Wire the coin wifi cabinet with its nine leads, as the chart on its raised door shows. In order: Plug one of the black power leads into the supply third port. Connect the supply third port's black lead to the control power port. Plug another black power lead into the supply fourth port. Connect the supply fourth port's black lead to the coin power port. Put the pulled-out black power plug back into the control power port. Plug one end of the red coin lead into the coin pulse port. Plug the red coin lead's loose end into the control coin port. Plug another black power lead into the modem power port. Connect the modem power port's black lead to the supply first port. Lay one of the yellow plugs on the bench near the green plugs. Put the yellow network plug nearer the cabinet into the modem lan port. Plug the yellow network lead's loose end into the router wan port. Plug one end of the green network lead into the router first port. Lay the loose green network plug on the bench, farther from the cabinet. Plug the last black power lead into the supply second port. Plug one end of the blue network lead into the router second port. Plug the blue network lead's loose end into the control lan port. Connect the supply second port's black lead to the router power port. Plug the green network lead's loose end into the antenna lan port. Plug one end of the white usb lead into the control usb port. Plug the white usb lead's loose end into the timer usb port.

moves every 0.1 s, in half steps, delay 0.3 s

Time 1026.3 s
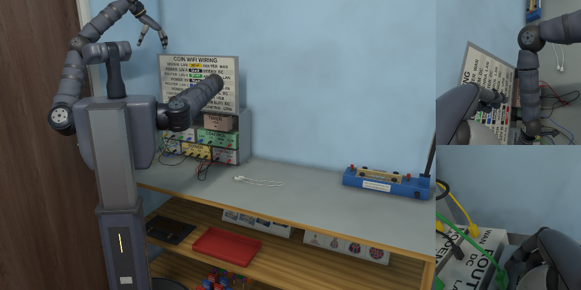C520 R433651765534570562413500549016t516525624i515569625m507544569r490541562l478540556e493582677 L422537692483597515402485485096t515512623i521394624m504394625r487393622l472396602e354534651

R490478478502498501500m500500502r500500502
R490470465503494503500m500500502r500500502l501500502
R509468441508484507500m500500502
R536472425513474509500m500500502r500499501
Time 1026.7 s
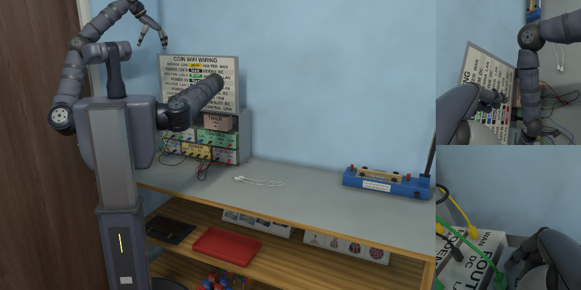C520 R432648761533570563412499547016t515525624i515569625m506543571r490541564l478540558e494581676 L422537692483597515402485485096t515512623i521394624m504394625r487393622l472396602e354534651

R570496428515468513500m500500502
R594522441515466513500
R604540453518466510500
R604546460519466506500
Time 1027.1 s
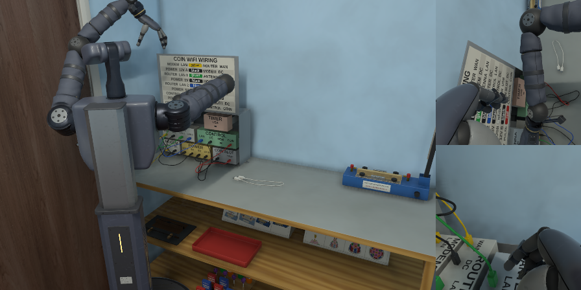C520 R438644749518566573406490532016t515525624i515569625m506543573r490540566l479540559e513584664 L422537692483597515402486485096t515512623i521394624m504394625r487393622l472396602e354534651

R605548461520466501500
R606546460520466499500
R607544456518468497500
R603542452517468493500
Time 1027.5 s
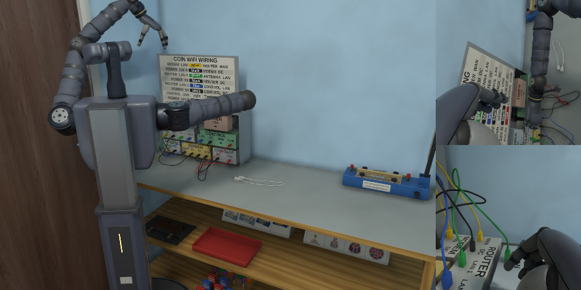C520 R459652740495556583402483506016t515525624i515569625m506543574r490540566l479540560e531599642 L422537692483597515402485485096t515512623i521394624m504394625r487393622l472396602e354534651

R598542448516466490500
R592542443515466489500
R586540437510466485500
R583538432506466481500
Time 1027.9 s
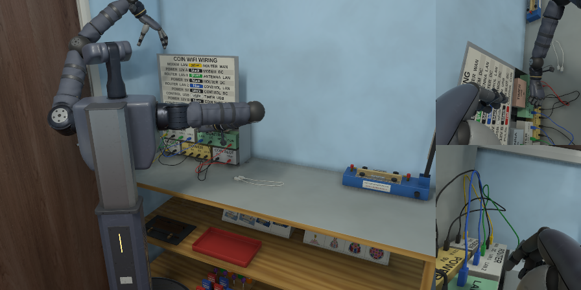C520 R480661730477545586403488480016t515525624i515569625m506543574r490540566l479540560e537605628 L423537692483597515402485485096t515512623i521394624m504394625r487393622l472396602e354534651

R581536428502466483500
R580536426499468483500
R579534428494468482500
R579534428489466482500
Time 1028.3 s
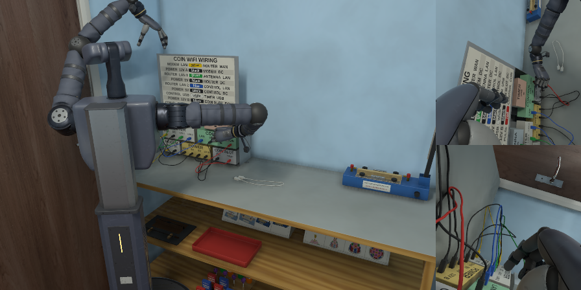C520 R498669715461544581410501456016t515525624i515569625m506543574r490540566l479540560e538605621 L422537692483597515402485485096t515512623i521394624m504394625r487393622l472396602e354534651

R579534428486468483500
R576536431482470484500
R573540434478470486500
R567544439476472487500
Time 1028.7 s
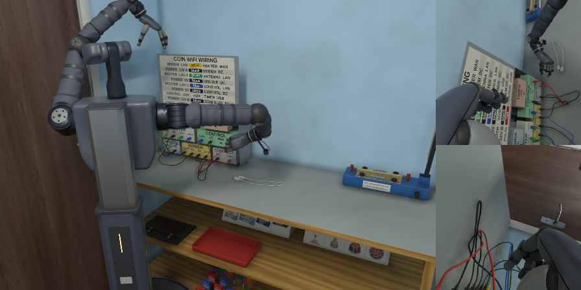C520 R515676698449554567424508436016t515525624i515569625m506543574r490540566l479540560e538605620 L422537692483597515402485485096t515512623i521394624m504394625r487393622l472396602e354534651

R547548458479478490500
R523546480485486493500
R507534495491490495500
R499520502494494498500
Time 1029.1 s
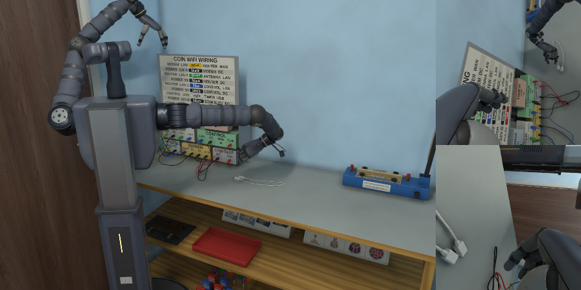C520 R528685685443567547438503421016t515525624i515569625m506543574r490540566l479540560e537608627 L423537692483597515402485485096t515512623i521394624m504394625r487393622l472396602e354534651

R497510503
R499504502498500499500
R500500500
hold
